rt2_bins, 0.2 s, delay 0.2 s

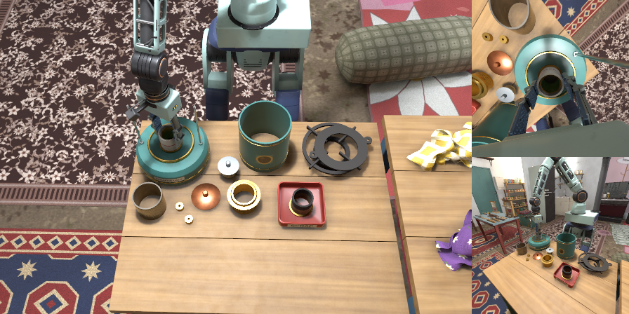R 364 -233 128, 0 -1 -100, -48 -88 1, 57. Base. Camera 1042 11 1134, -51 -4 -86, -4 100 -3

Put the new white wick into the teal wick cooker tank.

0 128 128 128 128 128 128 114 128 128 128
